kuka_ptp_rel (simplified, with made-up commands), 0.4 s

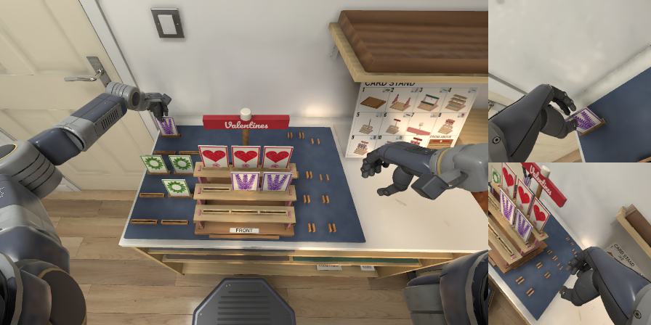R joints 92 56 -58 133 75 -98 7, 340 -291 281, -1 0 -100, 96 29 -1, 32, tips 15 23 124, 21 70 126, 4 70 125, -12 71 122, -27 73 109. L joints 37 75 -90 44 70 -37 14, 725 318 124, 10 0 -100, -100 0 -10, 15, tips 15 -32 124, 24 -62 125, 6 -62 125, -10 -41 66, -21 -39 60. Torso joints 631. Base. Head 0 54. Camera 106 0 682, 58 0 -82, 0 -100 0

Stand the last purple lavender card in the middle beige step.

R: PTP_REL {A1 0.02, A2 0.01, A3 0.05, A4 0.04, A5 0.05, A6 -0.02, A7 0.02}
R: GRIP(32.2)
L: PTP_REL {A1 -0.87, A2 -1.29, A3 0.31, A4 -1.89, A5 -0.02, A6 1.23, A7 -1.13}
L: GRIP(0.0)
L: SET_thumb({thumb_x 0.1, thumb_y -6.6, thumb_z 0.1})
L: SET_index({index_x 0.0, index_y 5.5, index_z 0.1})
L: SET_middle({middle_x 0.0, middle_y 7.0, middle_z 0.1})
